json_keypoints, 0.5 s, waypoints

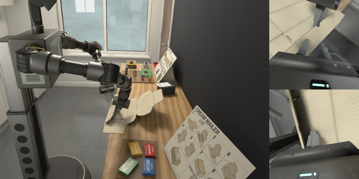R 505 6 18, -17 40 -90, 95 -16 -25, 0. L 456 110 51, 33 -72 -61, -91 -42 0, 40. Base. Camera 448 -1234 746, 12 90 -41, 99 -11 4
{"right": {"points": [525.6, -41.9, 125.6, 495.4, 7.8, 20.1, 514.5, 4.6, 15.1]}, "left": {"points": [416.1, 195.8, 124.9, 428.6, 97.2, 51.3, 482.7, 122.2, 51.2]}, "base": [0.0, 0.0, 0.000]}

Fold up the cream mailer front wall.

{"right": {"points": [524.3, -42.8, 117.5, 493.6, 6.6, 12.1, 512.9, 3.4, 6.9]}, "left": {"points": [403.8, 197.1, 134.8, 416.3, 98.3, 61.2, 471.2, 123.8, 61.3]}, "base": [0.3, 0.0, -0.001]}
